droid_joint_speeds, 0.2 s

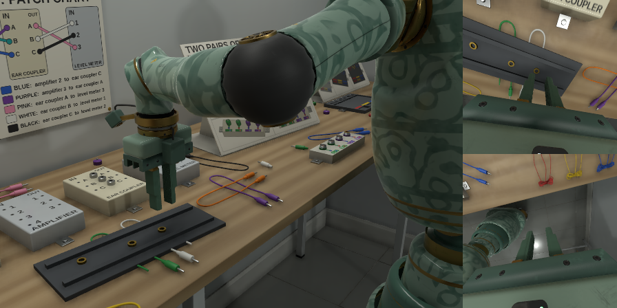R joints 127 100 -106 134 138 -124 63, 308 -414 193, 1 1 -100, 26 -97 -1, 25. L joints 118 116 -120 122 107 -100 54, 262 517 65, 0 0 -100, 26 -97 0, 22. Torso joints 287. Base. Camera -367 832 405, 76 -55 -35, -59 -81 0

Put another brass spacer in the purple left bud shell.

[0.00, 0.00, 0.00, 0.00, 0.00, 0.00, 0.00, 0.78, 0.02, -0.04, -0.36, -0.16, -0.34, 0.43, -0.22, 0.80, 0.000, 0.000, 0.000, 0.00]
